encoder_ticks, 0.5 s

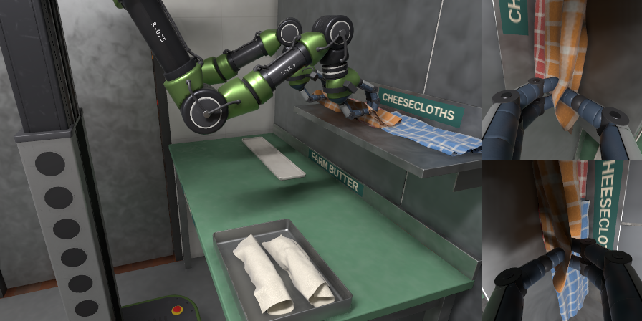R joints 3 19 105 1 -111 -3, 679 -249 1178, 79 0 -62, 62 0 79, 0, tips 0 -5 142, 12 11 145, -12 10 145. L joints -29 27 91 -6 -107 27, 678 -33 1176, 79 0 -61, -61 0 -79, 0, tips 0 5 142, 12 -10 145, -12 -9 145. Torso joints 818. Base. Camera 95 -953 1393, 28 88 -39, 95 -31 -1
2087,2261,3237,2058,784,2014,0,0,-5,142,12,11,145,-12,10,145,1720,2358,3078,1975,834,2350,0,0,5,142,12,-10,145,-12,-9,145,818,0,0,2048

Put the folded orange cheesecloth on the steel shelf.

2088,2242,3234,2058,758,2013,0,0,7,136,12,-2,140,-12,-3,139,1719,2343,3077,2003,806,2360,0,0,-8,135,12,3,139,-12,3,139,818,0,0,2048
